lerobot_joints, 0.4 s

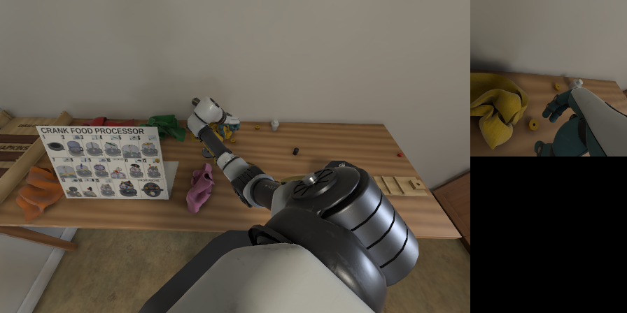R joints 29 13 72 -25 -95 77, 507 -439 94, 0 0 -100, 6 -100 0, 38, tips 15 20 125, 23 73 126, 6 73 125, -10 40 66, -21 39 59. Torso joints 456. Base. Head -43 53. Camera 46 -55 690, 44 -41 -80, -68 -73 0
{"j1.pos": 29.4, "j2.pos": 13.0, "j3.pos": 71.9, "j4.pos": -25.4, "j5.pos": -94.9, "j6.pos": 77.2, "grip.pos": 39, "thumb_x.pos": 14.8, "thumb_y.pos": 20.1, "thumb_z.pos": 124.7, "index_x.pos": 23.4, "index_y.pos": 72.7, "index_z.pos": 125.8, "middle_x.pos": 6.3, "middle_y.pos": 72.9, "middle_z.pos": 125.3, "ring_x.pos": -9.9, "ring_y.pos": 40.3, "ring_z.pos": 65.6, "little_x.pos": -21.0, "little_y.pos": 39.2, "little_z.pos": 59.3, "t1.pos": 456.0, "forward.pos": 0.0, "left.pos": 0.0, "turn_left.pos": 0.0, "pan.pos": -43.1, "tilt.pos": 52.6}

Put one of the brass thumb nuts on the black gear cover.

{"j1.pos": 31.7, "j2.pos": 14.7, "j3.pos": 60.6, "j4.pos": -24.6, "j5.pos": -90.4, "j6.pos": 85.9, "grip.pos": 38, "thumb_x.pos": 14.8, "thumb_y.pos": 21.1, "thumb_z.pos": 124.7, "index_x.pos": 23.4, "index_y.pos": 72.7, "index_z.pos": 124.8, "middle_x.pos": 6.3, "middle_y.pos": 71.9, "middle_z.pos": 125.3, "ring_x.pos": -9.9, "ring_y.pos": 40.2, "ring_z.pos": 66.6, "little_x.pos": -21.0, "little_y.pos": 39.2, "little_z.pos": 60.3, "t1.pos": 456.0, "forward.pos": 0.0, "left.pos": 0.0, "turn_left.pos": 0.0, "pan.pos": -42.9, "tilt.pos": 52.6}
